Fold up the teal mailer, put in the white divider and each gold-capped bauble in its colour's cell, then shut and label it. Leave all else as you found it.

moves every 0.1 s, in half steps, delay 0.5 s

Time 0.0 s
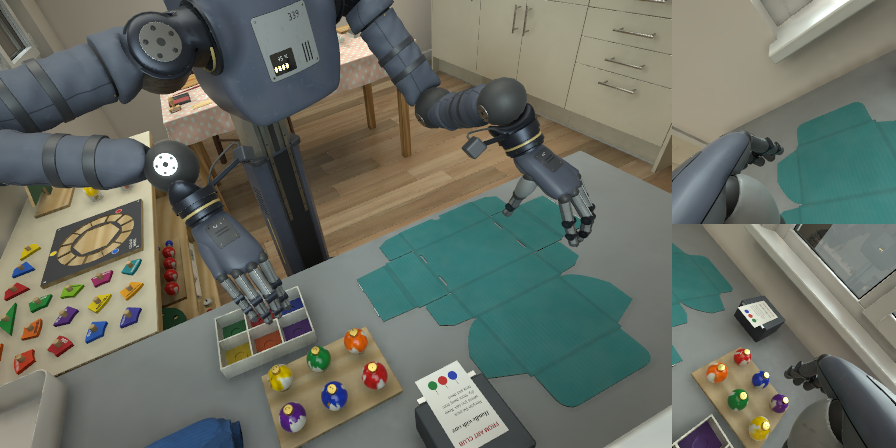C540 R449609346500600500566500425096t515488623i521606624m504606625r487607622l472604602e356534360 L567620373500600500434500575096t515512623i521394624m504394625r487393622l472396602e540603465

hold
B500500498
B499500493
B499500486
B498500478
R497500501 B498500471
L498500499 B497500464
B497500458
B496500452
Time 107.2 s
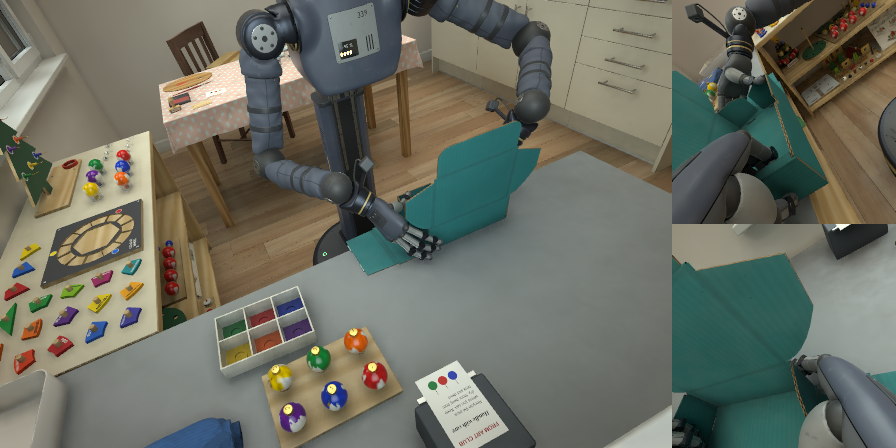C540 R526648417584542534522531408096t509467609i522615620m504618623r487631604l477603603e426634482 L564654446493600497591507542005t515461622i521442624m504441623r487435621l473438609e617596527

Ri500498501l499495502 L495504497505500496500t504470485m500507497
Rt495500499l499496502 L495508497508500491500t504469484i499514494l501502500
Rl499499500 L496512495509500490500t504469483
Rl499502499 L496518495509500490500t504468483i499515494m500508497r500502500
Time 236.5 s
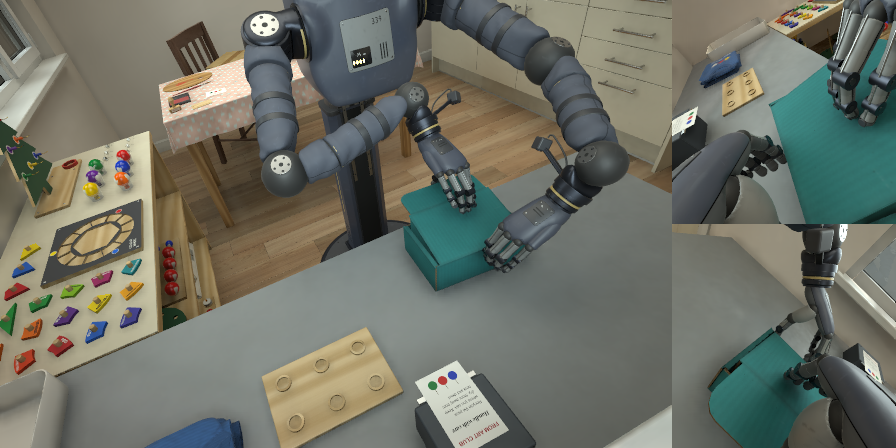C540 R541634420503600495549495413096t515487623i521604625m504607625r488607622l473601604e455599410 L560645384492598520593500537072t515497624i521410625m504410625r487409622l473411609e598584457

R506484492464498478500t500502501e494500498 L502500501498498499500
R503482481462500477500t501504501e492496497
R504484476464500478500t500506502e491498499 L499500502500500500500i501500500
R503490481476500486500t500509503e494500501 Lt503500501
Rt499511504e497500501 Lt505500501
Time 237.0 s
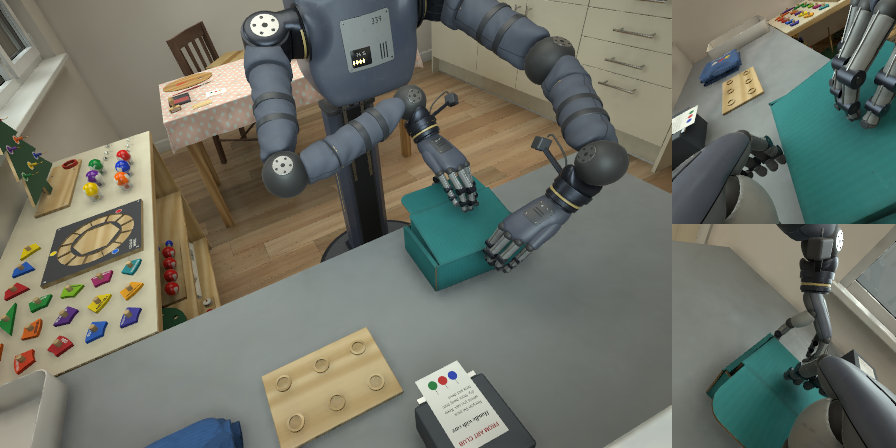C540 R543634420510598484550481415096t515486622i521604625m504607625r488607622l473601604e454600410 L561645384493598520593499538072t514497624i521410625m504410625r487409622l473411609e598584457

Rt499513504 Lt506500501
Rt498516505 Lt507500500i503500500
Rt499513505i500496501m500495500r500495500l500495502 Lt505497501i503503501m500501500
R502502487495502497500t499508503i500490501m500488500r500488500 Lt504491501i503506501m500503500
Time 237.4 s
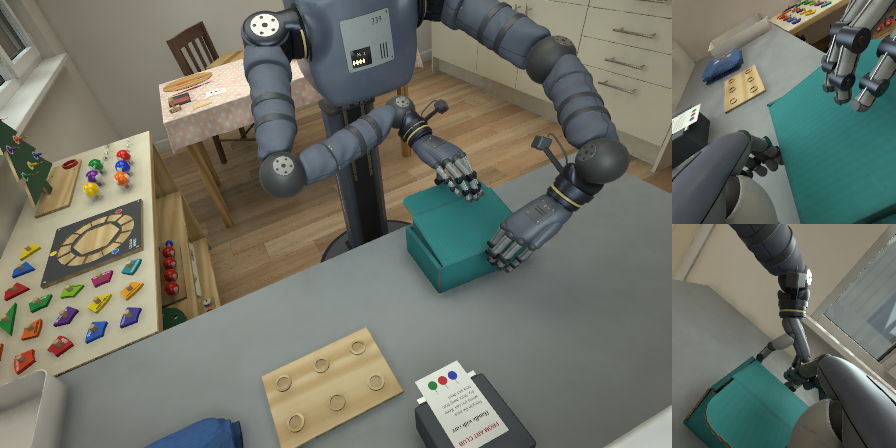C540 R544630417524589461546454424096t516481620i521604625m504607625r488607622l473601604e453600410 L562645384493598519592499539072t511497624i518410625m504410625r487409622l473411609e599584457

R503504481492502497500t499524506i500496501m500498500r500494500l499500500 Lt504486500i502508500m500504499
R503504478491502496500t499524507i500501500l499505498 Lt504484499i502509500
R504504476491502496500t499522506i500504499m500505500 Lt504489499i503507500m500501500
R503506478493500496500t499516504i500501500 Lt504498500i503503500m500499500
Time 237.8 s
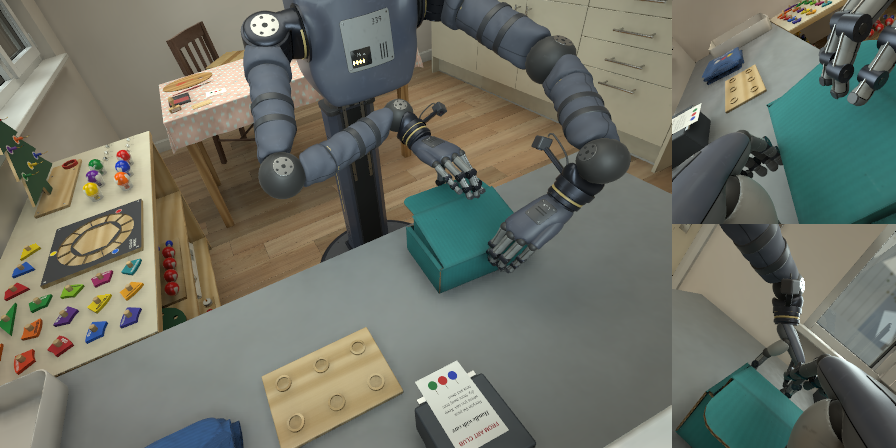C540 R544630417525588459545452425096t516481620i521604625m504607625r488607622l473601604e453600410 L562645383493598519592499539072t511497624i518410625m504410625r487409622l473411609e599584457

R503506481t499511502 Lt502505500i502500500m500498500
R503504481t499511502i500497501m500498501r500498500l500499501 Lt501507500i502498500
R505504482t499511501m500497500 Lt501507500i502497500m500498500
R505504482t499511501i500497501r500499500 Lt501506500
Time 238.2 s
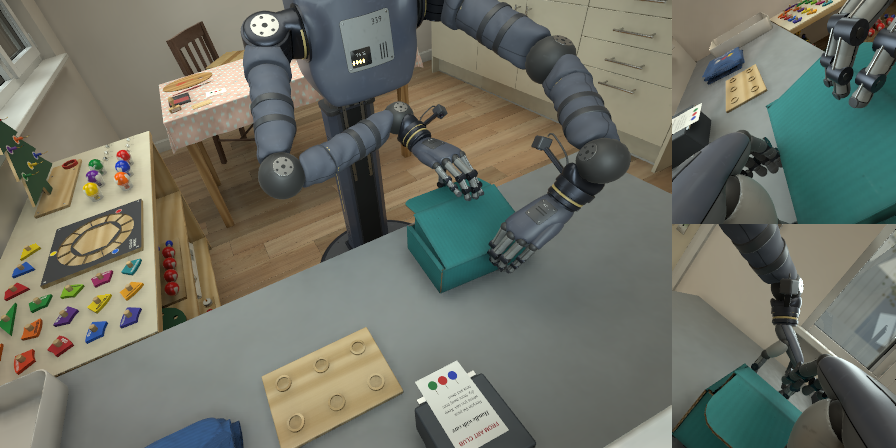C540 R544630415526586456544448426096t516489623i521599626m504603625r488599622l473598606e452600410 L561645383493598519592499539056t512485624i518414625m504414625r487409622l473410609e599584457

R505504482t500509501i500497501e502490494 Lt501505500i502497500
R503502488502500501500t500509500i500497500m500498500r500499500l500499500
Rt500509500i500497500 Lt501503500
Rt500510500i500497500m500498500
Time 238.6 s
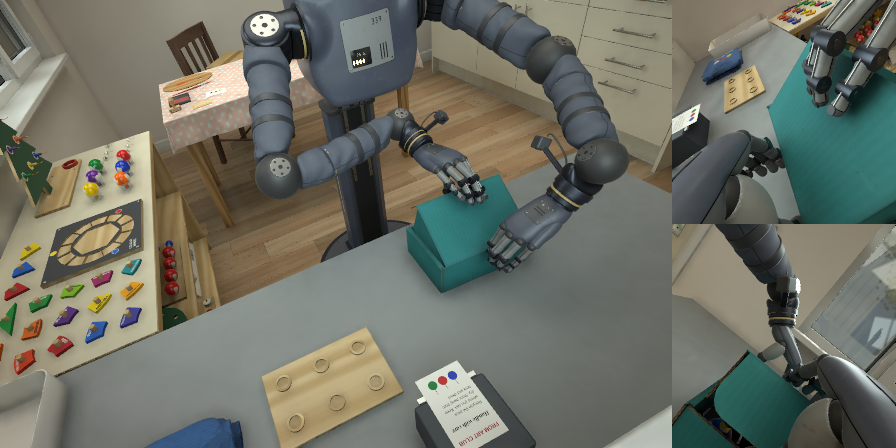C540 R545631411528585454543447427086t516499626i521598627m504603626r488598622l472599605e451600410 L561645384493598519592499539059t514488624i519414625m504412625r487409622l473410609e599584457

R499500497t500511500i500495500m500497500r500498500l500499501 Lt501502500m500499500
R501500496t499513500i500495500 Lt501502500
R509502487510500507500t499514499i500494499m500497500r500498500 Li501498500
R517504478520498513500t500515499i500493499m500497500l500498501
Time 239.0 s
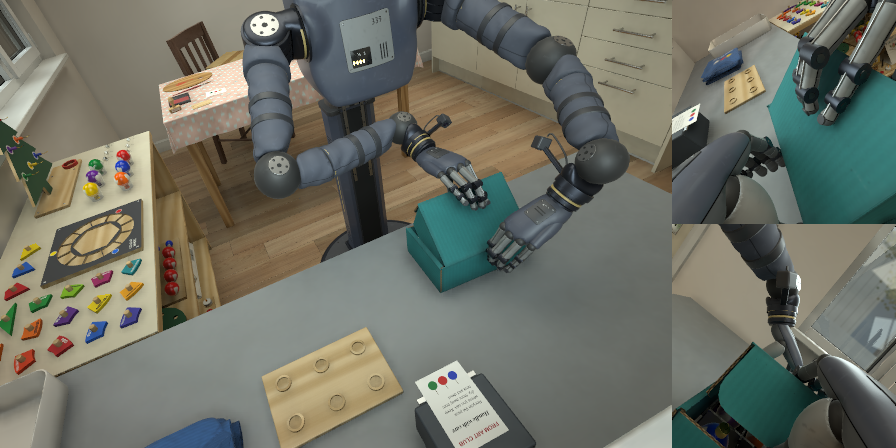C540 R546631409527585455544447427076t516506626i521594627m504600625r488597622l472597606e451598409 L561645384493598519592499539065t514492624i520413625m504411625r487409622l473410609e599584457

R517508478525496517500t500515499i500489499m500496500r500497500l500498501
R511512488525498517500t501515498i500486500m500493500r500494500l500495502
R506516494526500515500t501516497i500483499m500492499r500492500l500494502
R504520498526500515500t501509498i501485500m500494500l500494502
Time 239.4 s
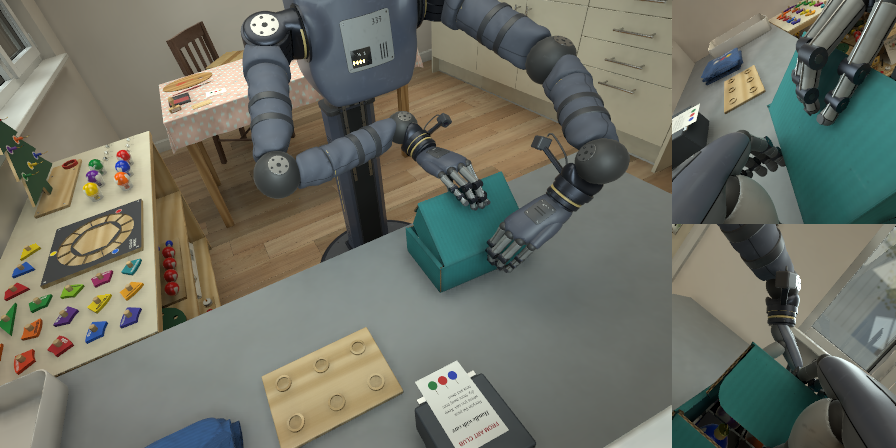C540 R546631408527585455544447427072t516508626i521593628m504597625r488596622l472596606e451598409 L561645384493598519592499539067t514494624i520413625m504410625r487409622l473410609e599584457

R503526499523498516500t500504499i501488500m500496500r500499500e511490495
R503532502525498517500t500501500i501490501m500497501e511490495
R502530504525498517500t499501500i501490501r500501500
R501528506526500515500t500501500i501490502m500497501r500501500
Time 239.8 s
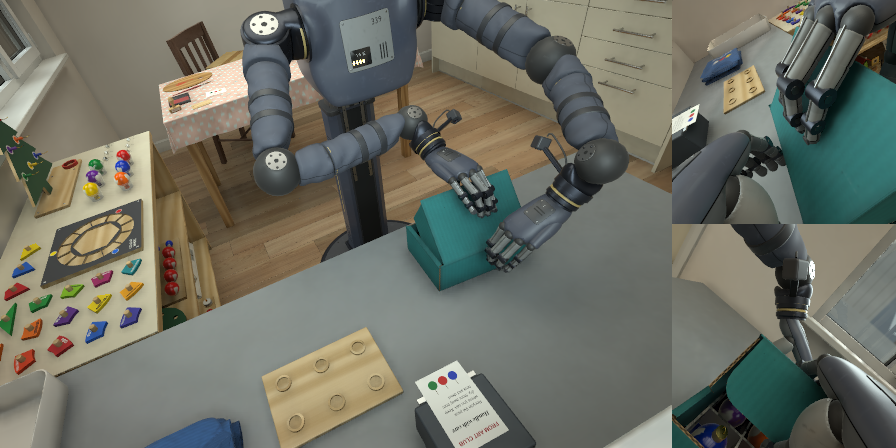C540 R549632405519593469549463421062t515516625i520595625m504593625r488590622l472592608e453595407 L561645384493598519592499539068t514495624i520412625m504410625r487409622l473410609e599584457

R499524504t499503500i501491502
R498526506515498510500t499504500i501491502r500499500 L501502498
Rt499504500i501493501m501497501
hold
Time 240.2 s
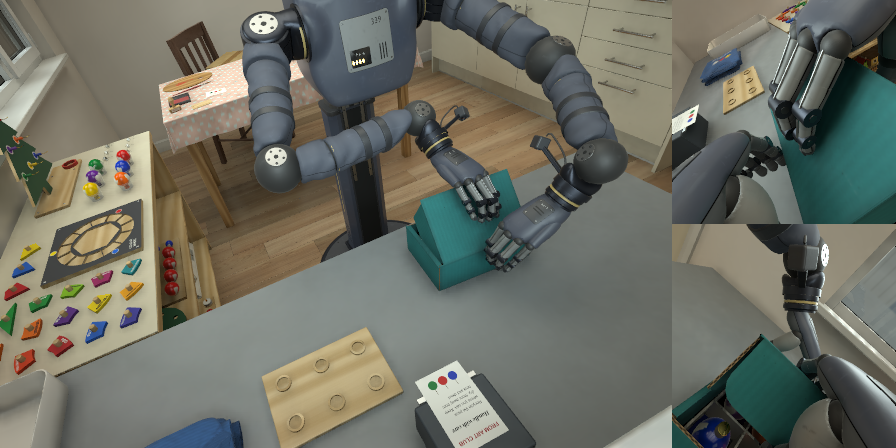C540 R549634405512597480551476417070t516510624i520596624m504594625r488590621l472588610e454593406 L561645384493598519592499538069t514495624i520412625m504410625r487409622l473410609e599584457

R499508502t500503500i500498500
R498504506505502503500t500501500i500499500m500499500
R498498513t500499500i500500501m499500500r500501500l500501500
R495492525505502503500t500499500i500501501m500501500r500503500l500502499
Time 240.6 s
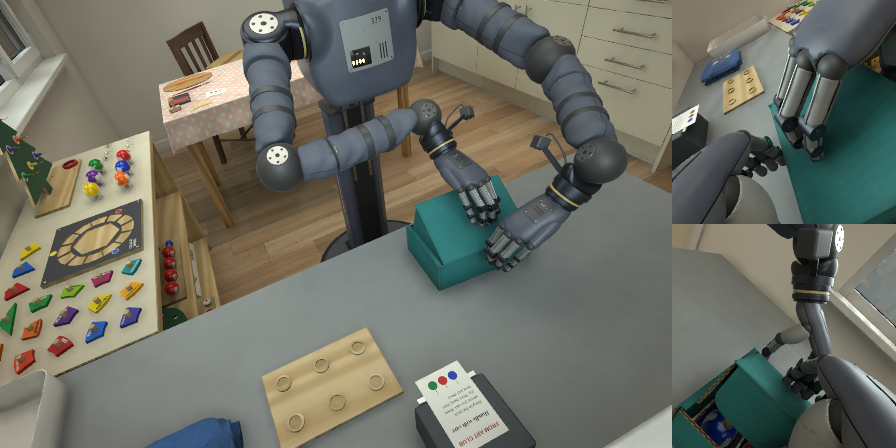C540 R549636405508599487552485416072t516506624i521592625m503593625r488590621l472588610e455593406 L561645384493598519592499538069t514495624i521412625m504410625r487409622l473410609e599584457

R491488535t500499500i500501500m500502500r500504500l500503499 Li500499500
R488488540503500502500t500499500i500501500m500503500r500505500l500504499 Lt500502500i500499500
R487490537503500502500t499493500i500504500m500505500r500506500l500508497 Li500499500
R493494522i500503501l500509497
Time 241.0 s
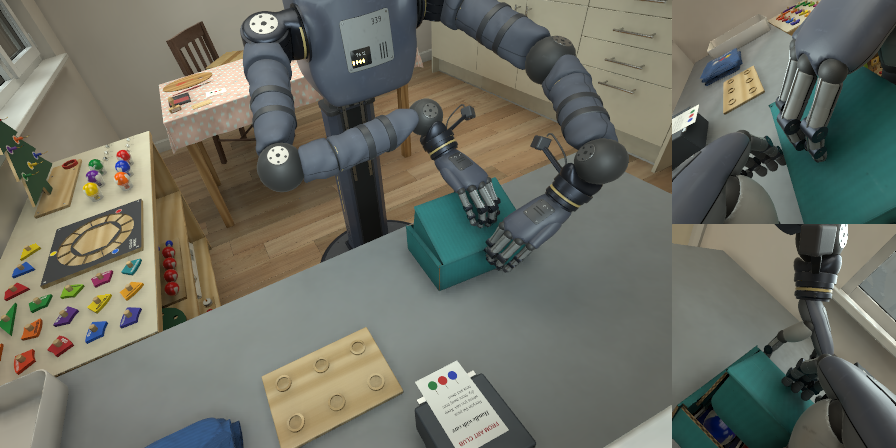C540 R549636406507599488551486415076t516503624i521594624m504595625r488590621l472588610e456593406 L561645384493598519592499538069t514495624i521411625m504410625r487409622l473410609e599584457

R497498508m501501500
hold
hold
R500502500i501498500
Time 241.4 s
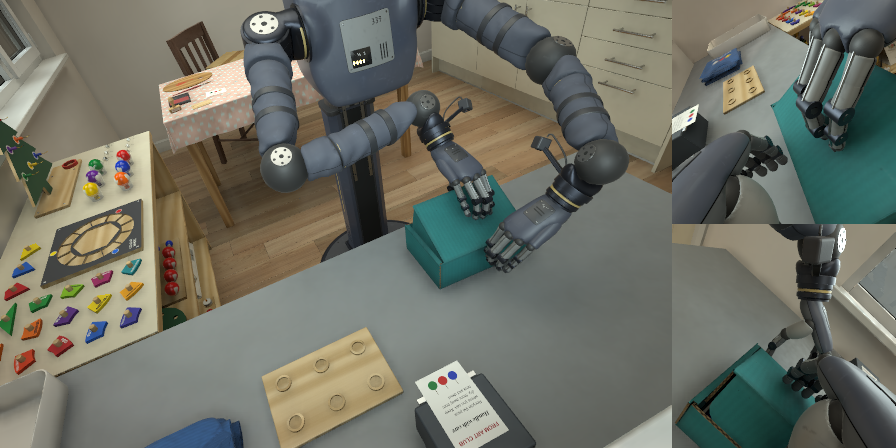C540 R547633413506599490551488415083t516501624i521599625m503598625r488595621l472591609e457594407 L561645384493598519592499538070t515496624i521410625m504410625r487409622l473410609e599584457

R498506499502498501500i501497500
R497510501502494501500e492492494
R496512502503492502500i500496501e489494495
R496514502503492502500
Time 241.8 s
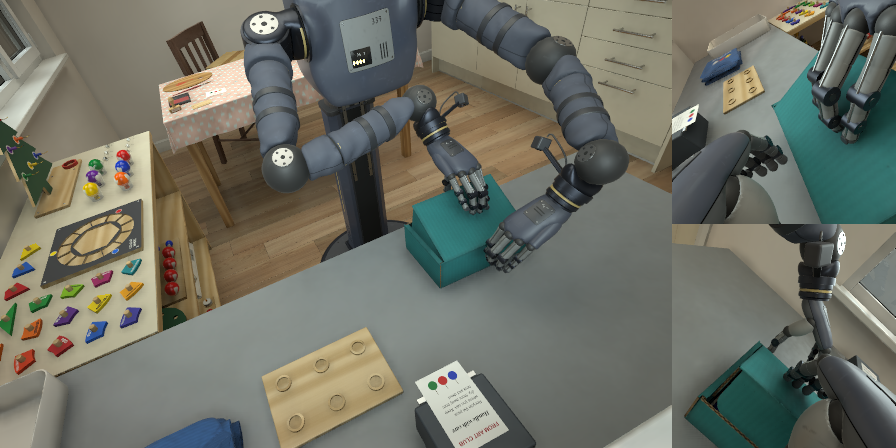C540 R546633415505599491551489414091t515495624i521602625m504601625r487599621l473597606e457594407 L561645384493598519592499538071t515497624i521410625m504410625r487409622l473409609e599584457

R495516504503494502500
R495514504502496501500i500496501
R497514505502496501500
R497514505
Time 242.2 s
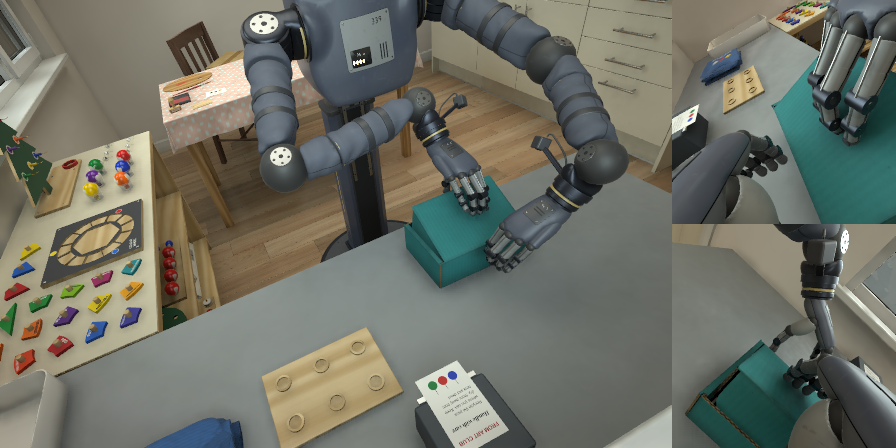C540 R546634415505599491553490416091t515495624i521601625m504601625r488599621l473597606e456593406 L561645384493598519592499538071t515497624i521410625m504410625r487409622l473409609e599584457

R496514507503498502500m500499501
R496516507
R496520507m500497501
R496524509
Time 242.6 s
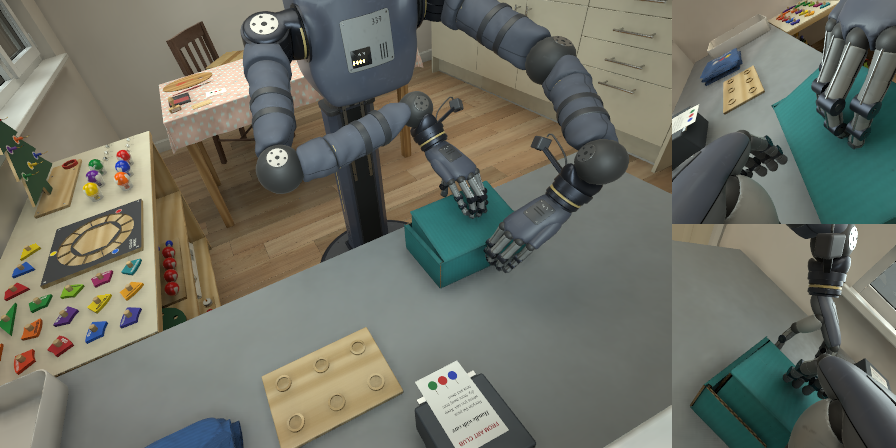C540 R545636416505600492556491418091t515495624i521600625m504601625r488599621l473597606e454594407 L561645384493598519592499538071t515497624i521410625m504410625r487409622l473409609e599584457

R501500498502500501500i501494501m500495501
R501498496505500503500i501493502
Rm500495501
Ri500497501
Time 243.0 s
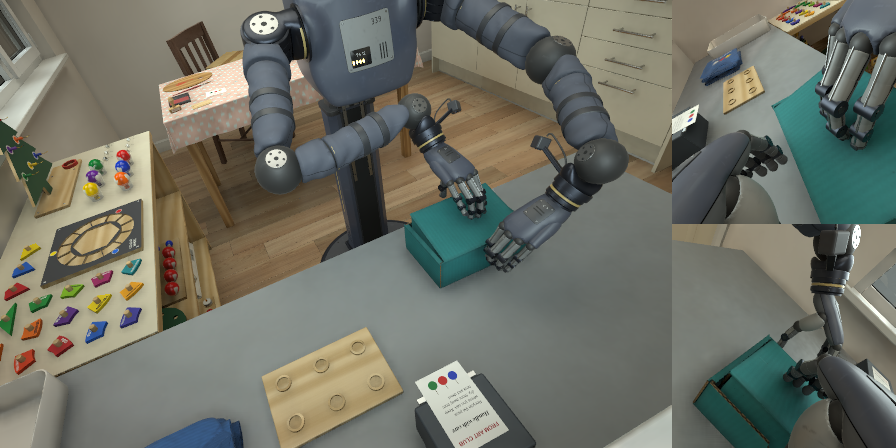C540 R545637416506599492557490418092t515495624i521601625m504603625r488599621l473597606e453595407 L561645384493598519592499538071t515497624i521410625m504410625r487409622l473409609e599584457

R499504502m500499500
Ri500498500
hold
R498504499497500501500i499499500 L501498503500498500500
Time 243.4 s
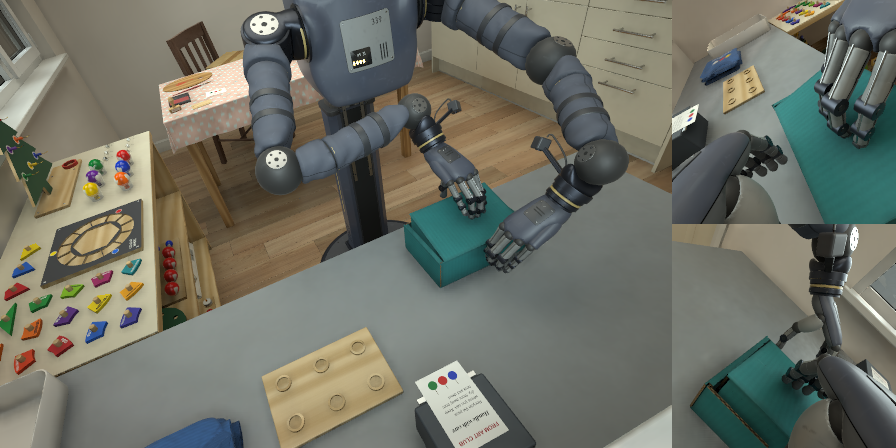C540 R545636416506600492557490418088t515495624i522598626m504599625r488599621l473597606e453595407 L561645384493598519592499538071t515497624i521410625m504410625r487409622l473409609e599584457

R497502498491500496500 L498496506500496500500
R494500494488500492500m501499500 L497498508500496500500
R494498491487500491500i499500500m500499500 L497498508500496500500
R494500491487500491500i500501500 L496496507500496500500
R494502491487500491500 L497496508500494500500
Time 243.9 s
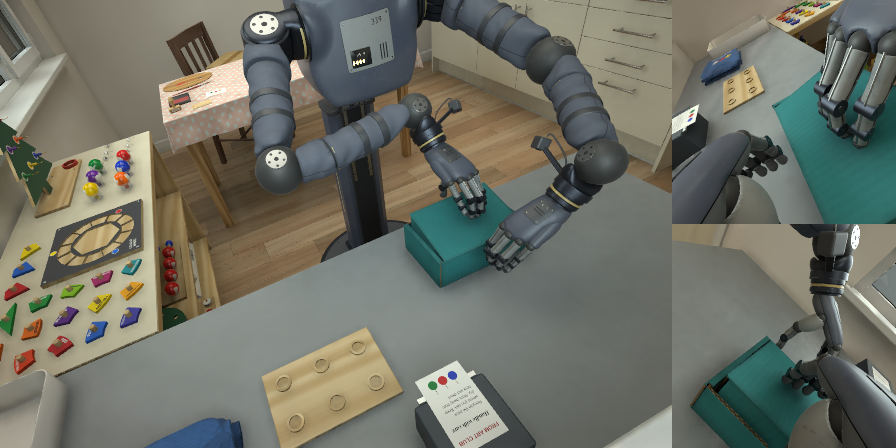C540 R545636416506600492557491418088t515495624i522598626m504599625r488599621l473597606e453595407 L561645384493598519592499539071t515497624i521410625m504410625r487409622l473409609e599584458

R494504491487500491500 L497498508
R496504492488500492500m500501500 L497498508500496500500
R498504489492498494500
R502502487495500497500
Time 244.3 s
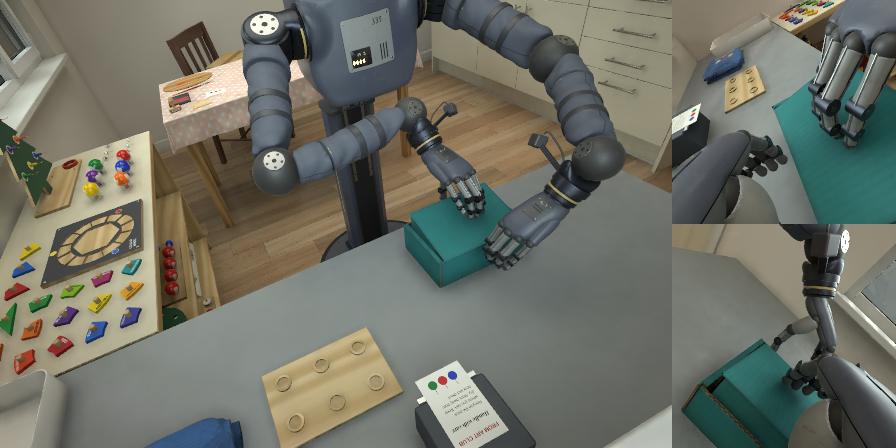C540 R544636414511598483556480420087t515495624i520597626m504598625r488599621l473597606e451596407 L560644386492598519591499541071t515497624i521410625m504410625r487409622l473409609e602584460

R503502488497500498500e498494496 L500500500
R504500491
R504498491
R504498491
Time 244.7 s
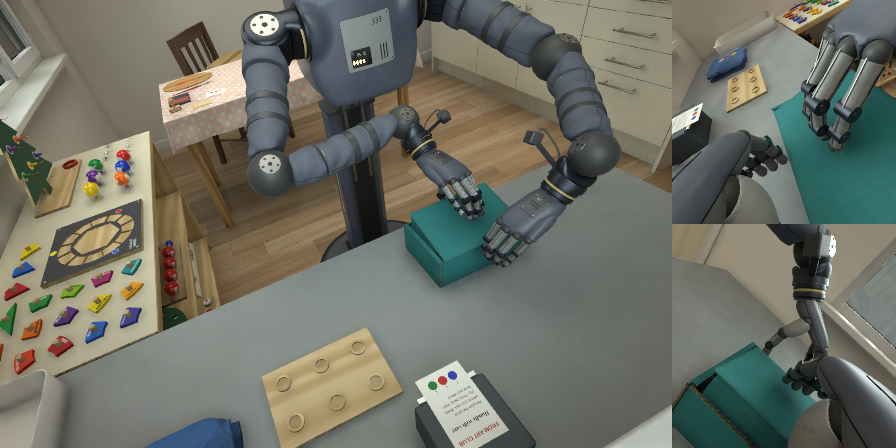C540 R543637412517595475555470422088t515495624i521598626m504598625r488599621l473597606e448597408 L560643387492598519590499544071t515497624i521410625m504410625r487409622l473409609e604584462

R503498492
R503498492t499503501
R502498494
Rt499506501
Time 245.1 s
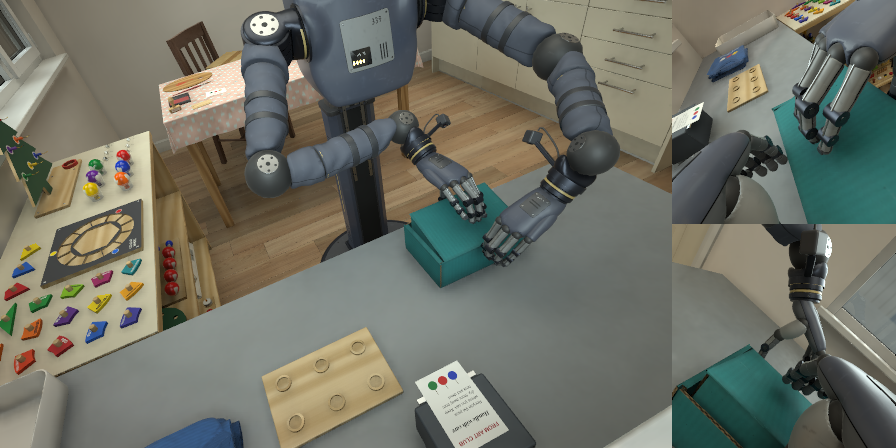C540 R544637409518595473555468423089t515494624i521598626m504599625r488599621l473597606e447596408 L560643387492598519590499544071t515497624i521410625m504410625r487409622l473409609e604584462

hold
Rt500508502 Lt501500501
Rt500508502 Lt502500501i502499501
R502496497497500498500t500509502 L498500503
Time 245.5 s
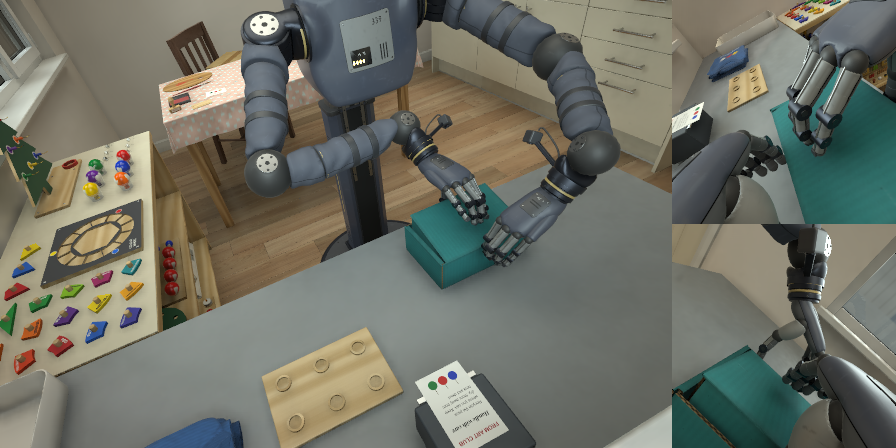C540 R544637408518595473554468423092t515491623i521598626m504599625r488599621l473597606e447596407 L560643387492598519590499545072t514497624i520410625m504410625r487409622l473409609e604584462

R503494492493500496500 L497500505i502499500
R503494492492500494500t500509502 L497500508502500501500
R503494492492500494500t500510502 L497500508
R504492491492500494500 L494500508
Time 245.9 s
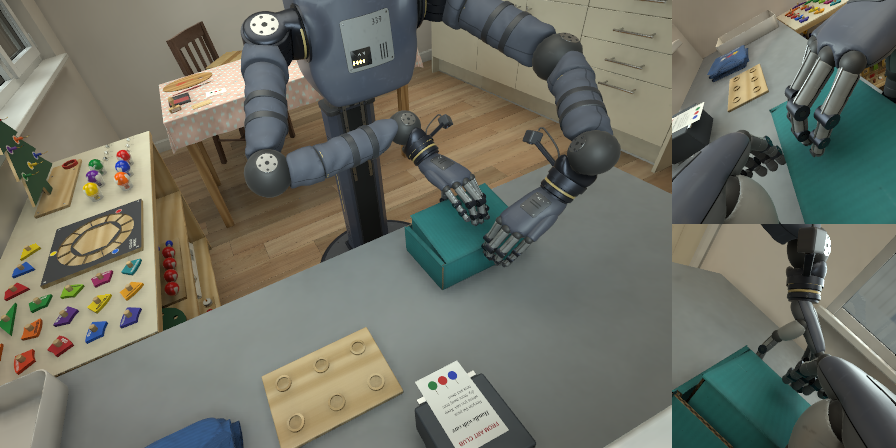C540 R544637408518595473554468423091t515492624i521598626m504599625r488599621l473597606e447596407 L560643387492598518589499545072t514497625i520410626m504410625r487409622l473409609e604584462

R505494489t500512502 L494500508
R504496491497500498500t500513502 L494500508t504499500
Rt500514502 Li504499500
Rt500515502
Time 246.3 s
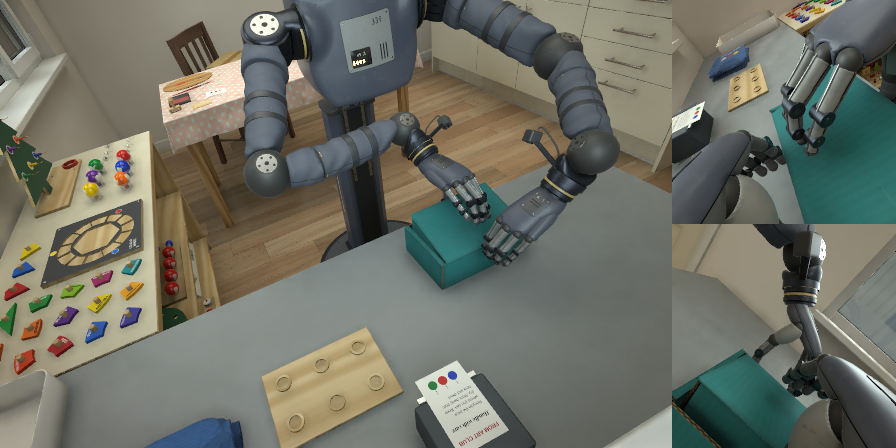C540 R545636407521593469553463424092t515492624i521598626m504599625r488599621l473597606e447596408 L560643387491598519589499545072t514497625i520410626m504410625r487409622l473409609e605584462

Rt500515502 Lt505500500
Rt500515502 Li505499500
Rt500515502 Lt506500500
Li506499500
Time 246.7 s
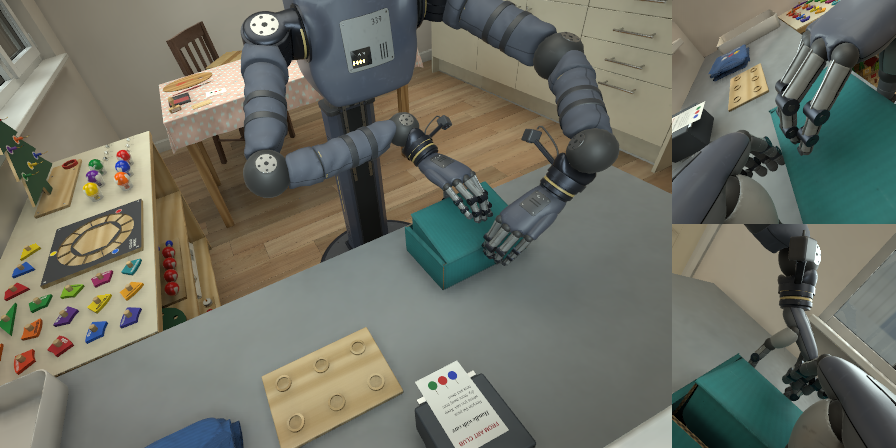C540 R545635406522592467553461425092t515492623i521598626m504599625r488599621l473597606e447596408 L560643388491598518589499546071t513497625i519410625m504410625r487409622l473409609e605584462

Lt506499500
Rt500515502
R502502494 Lt506499500
R499504497 Li506499500
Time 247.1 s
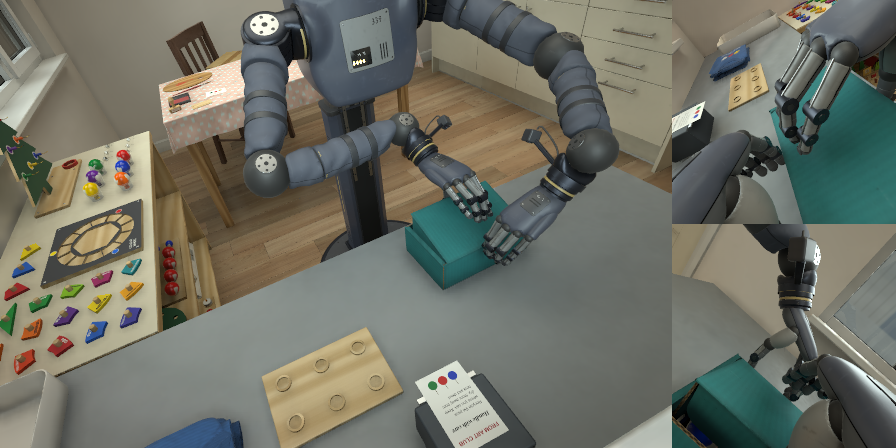C540 R545635406522592467553461425089t515494624i521598626m504599625r488599621l473597606e447596407 L560643388491598518589499546072t513497624i520410625m504410625r487409622l473409609e605584462

R497506501t501515503
R497508501
R500510500 L493498507
R501510498
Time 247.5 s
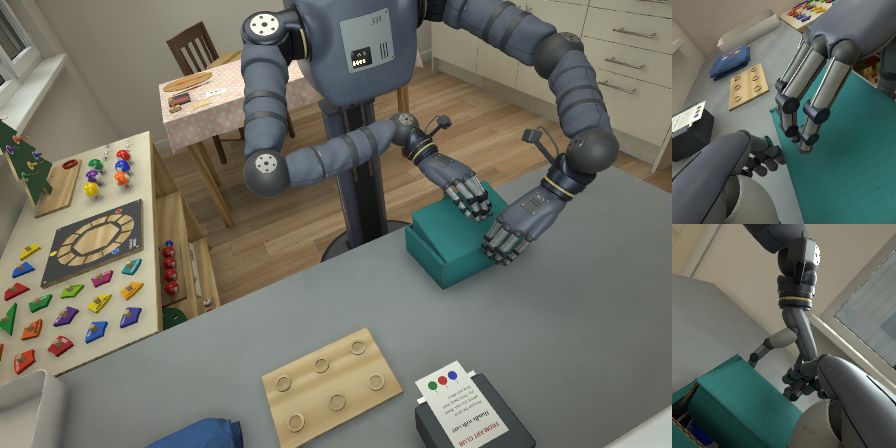C540 R545635406522592467553461425089t514494624i521598626m504599625r488599621l473597606e447596408 L560643387491598518589499546072t514497624i520410625m504410625r487409622l473409609e605585463

R501510496t500511501 Li504500500
R501506496t500509501
Rt500508501 Lt504500500i503500500
Rt500507501
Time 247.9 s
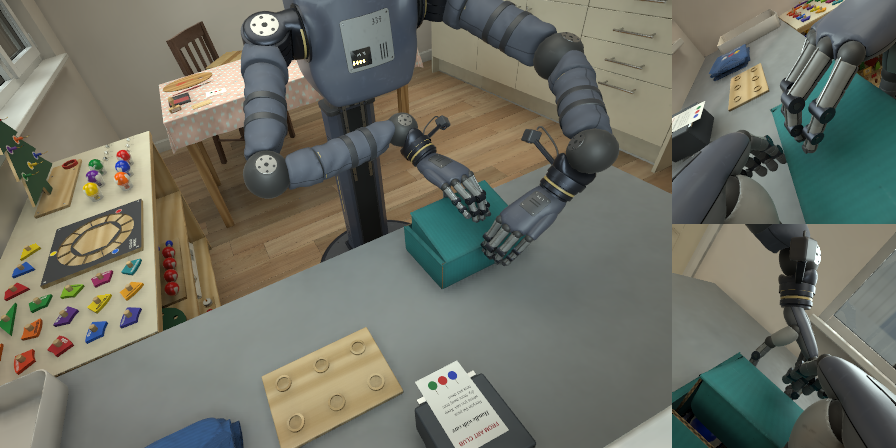C540 R545636407522592467553461425085t515498625i521598626m504599625r488599621l473597606e446597408 L560643388491598518589499546072t516497624i522409625m504410625r487409622l473409609e605585463

Rt500506501
R499502497t499500500i500496500m500494500r500493500l500494502 Lt503499500
R498502503t499497499i500490499m500488500r500487500l500489503e501496498 Li502500499
R494502508498500499500i500490499m500488500r500487500l500488502 Li502500500
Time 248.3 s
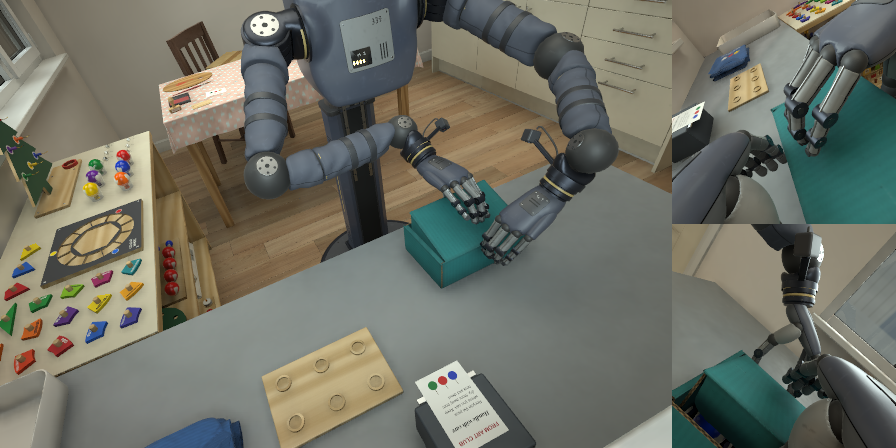C540 R545637407522592467553460425084t515500625i521598626m504599625r488599621l473597606e446598409 L560643388491598518589499546072t516497624i522410625m504410625r487409622l473409609e605585463

R493500514497500498500t499500500i500490500m500488500r500494500l499497500 Li501500500
R489500519497500498500t500509502i500499501m500501500l499502499 Lt500500501
R488500521497500498500t501525502i500493501m500499500 Lt498500500i499500500
R491500520495500497500t502541498i500484499m500495499 Lt497500500
R490500518495500497500t503547492i500479497m500490498
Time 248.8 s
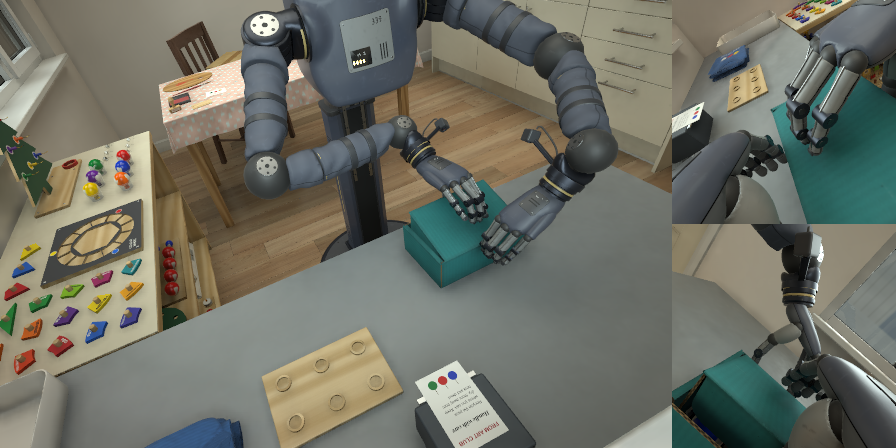C540 R544637408522592467553460425081t515494624i521590625m504590625r488589621l473586610e446597408 L559643388491598519589499545071t517497624i523410625m504410625r487409622l473409609e605584463

R493500517497500498500t503532493 Lt499500500i499500500
R493502514497500498500t503529487i499468493m500478497r500492500l501493500
R494504513497500498500t502511495i499475495m500482499r500484500l501484500
R493506510498500499500t501500499i500482496m501487499r500479500l500479500
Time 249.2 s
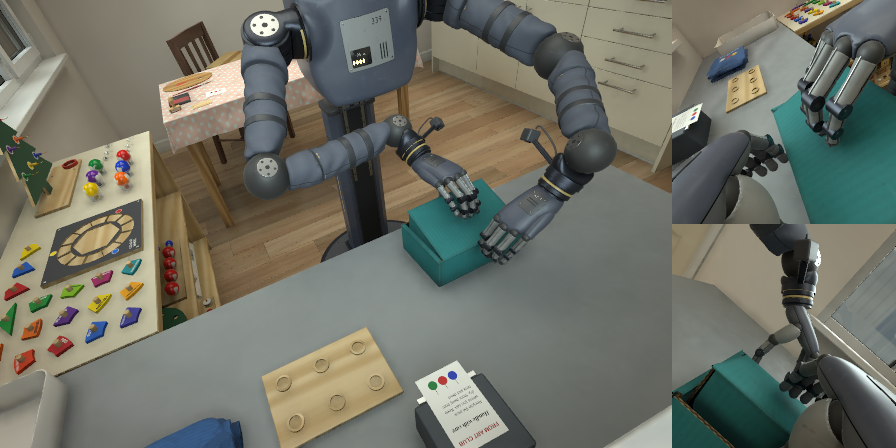C540 R542637412524590465552457426061t515508626i521582626m504585625r488585621l472587609e445599410 L559643388491598519589499545071t517496624i522410625m504410625r487409622l473409609e605585463

R494512508502500501500t500491502i500489498m501493499
R494512506t500491502i500493498m500495499
R498510503t499493502i500495500m500497500e502496497
R498510499510500509500i500497500m500499501
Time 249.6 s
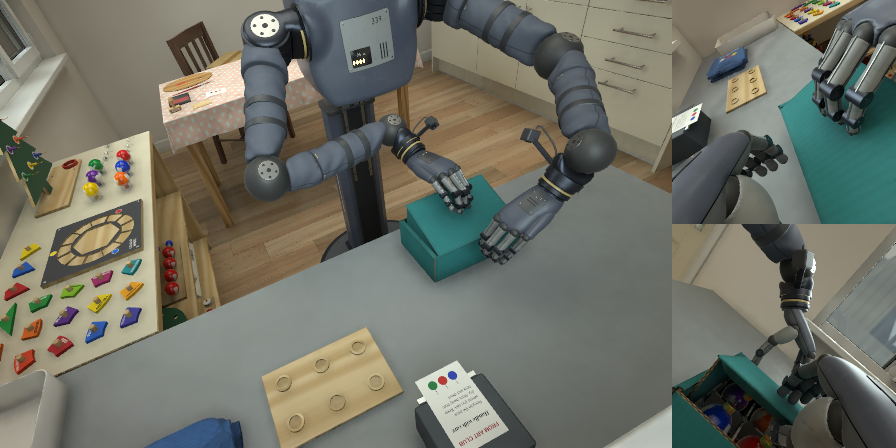C540 R541636414527588461550452428017t515540620i520572625m503572624r488580621l473582610e445601411 L559643388491598519589499545071t515496624i521410625m504410625r487409622l473409609e605585463

R503510492517500514500t499500500i500498500
R506510487522500515500t499502499
R508514481522500515500t499503499i500498499m500498500
R509516480518500512500
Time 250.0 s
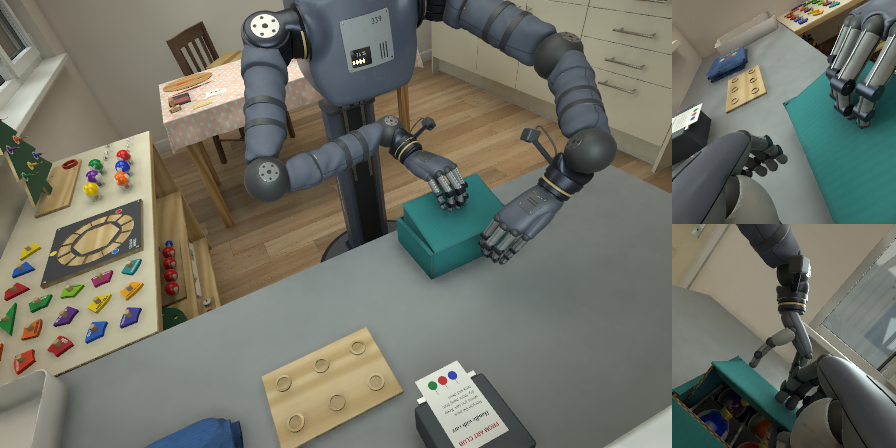C540 R540636415528587459550451429027t516525624i521567625m504568625r488563621l472564610e444602411 L559643388491598519589499545071t515496624i521410625m504410625r487409622l473409609e605585463

R509518480515500513500t499505500i500498500
R509520480514498512500
R509518480515498510500t499505500i500498500
R509518480517500511500e507484490
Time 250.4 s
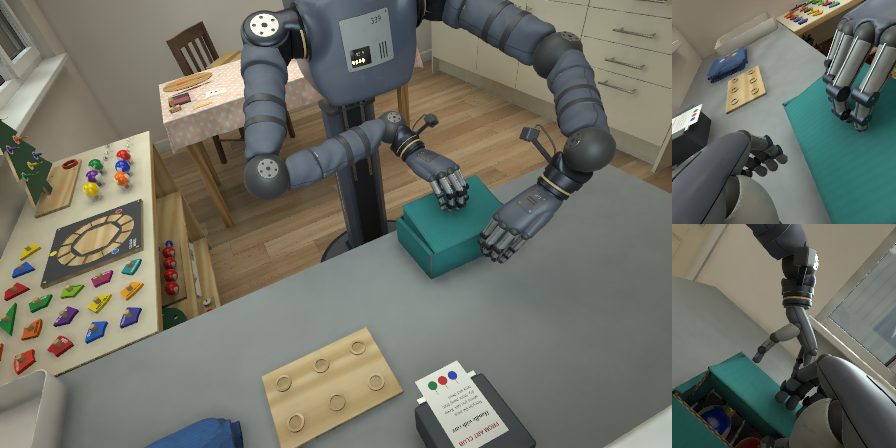C540 R541636415523592467552460425037t516517625i521568625m504569625r488562621l472564610e446599410 L559643389491598519589499545071t515496624i521410625m504410625r487409622l473409609e605585463

R508518481514500512500
R505518489510500509500
hold
Lt502501500
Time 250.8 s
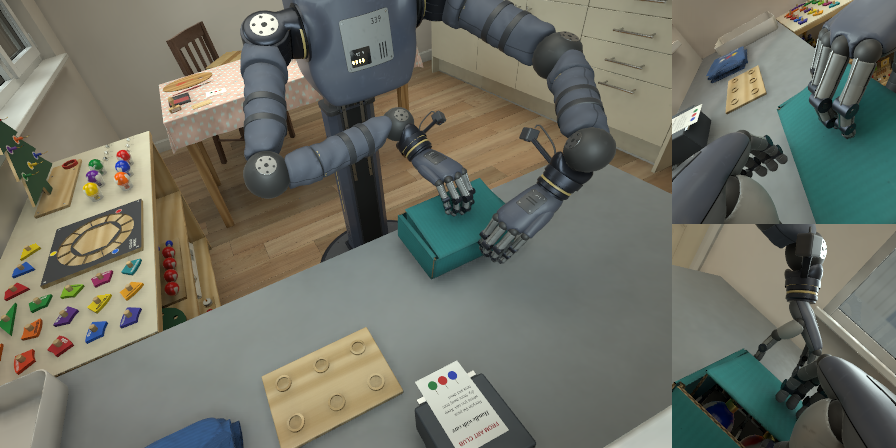C540 R542636411519594473554467423040t516514625i521570625m503570625r488562621l472564610e446597408 L559643389491598519589499545071t515496624i521410625m504410625r487409622l473409609e605585463

Lt503501500
R499520497m501498501r500501500l500501500 Li501501501
R499516497t500503500i500504501m500504501r500508501l500508501
R499512497t499498500i500512501m500512501r500516501l499515501 Lt504501500
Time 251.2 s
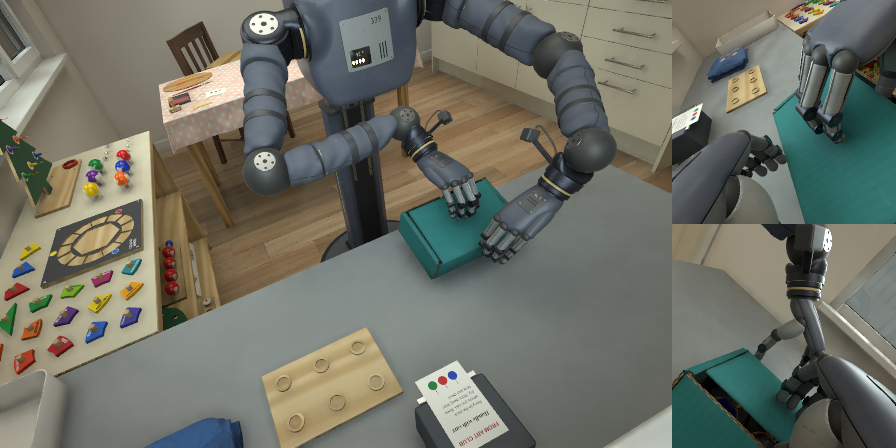C540 R543636409516596477555472421041t515513625i521569625m503569624r488562621l472564610e447595407 L559643388491598519589499545071t513496624i520409625m504410625r487409622l473409609e605585462

R501506498t499496500i500515500m500514501r500520500l500520499 Li502501500
R501500498t499496499i500512499m501513500r500515499l501515499 Lt503501500
R499496502505500503500t500498499i500508499m501509500l501509499 Li501500500
R497496505505500503500t500499500m500504500 Lt499500500
R497494508505500503500m499500500 Li499499500
R497496508507498504500t500501500i501500500m500498500
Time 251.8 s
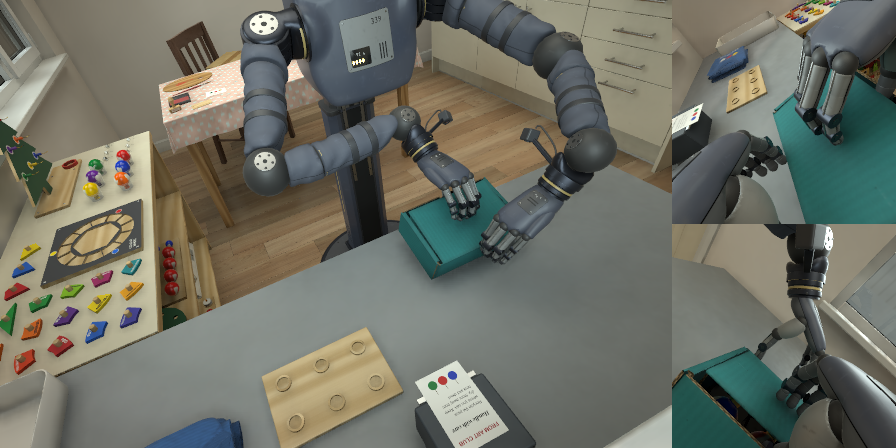C540 R543637409514597478555474421051t515511625i521577626m504577625r488574622l472576611e447595407 L559643388491598519589499545072t515497624i521410626m504410625r487409622l473409609e605585463

R497496508507498504500m501500500l500501500 Lt499500500
R496498509508500506500t500509500i500494501m500498500r500496500l500496500
R496500509508500506500m500497500l500495500
R497500508508500506500m500496500l500496499
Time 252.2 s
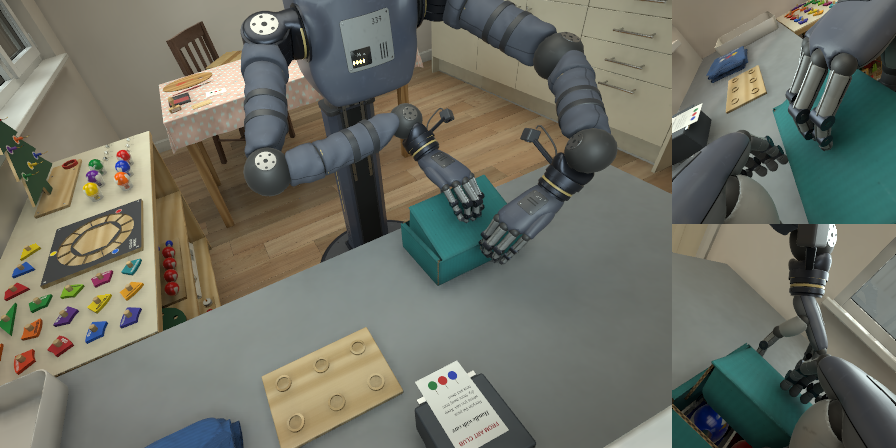C540 R543636410512597481556477420066t515506624i521588625m504588625r487586621l472588610e448594407 L559643388491598519589499545072t516497624i522410626m504410625r487409622l473409609e605585463

R497500505507500504500t500505500i500494500m500495500
R498502503507500504500
R498502503
Rt500507500i500494500m500497500r500499500
